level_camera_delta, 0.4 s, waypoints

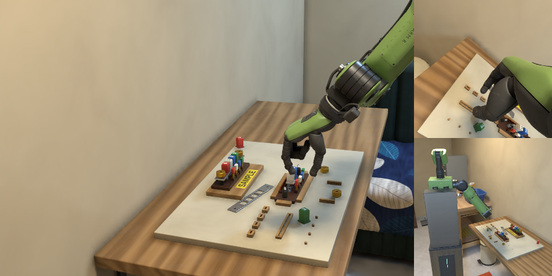R 184 467 1059, 2 100 7, -95 0 32, 17, tips 15 25 125, 16 69 126, 6 44 74, -10 40 66. Base. Camera 1491, -2 34 94, 100 5 0

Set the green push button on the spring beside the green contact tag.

R516581576505554497501t500500500i500500500m500500499r500500499 B500500500
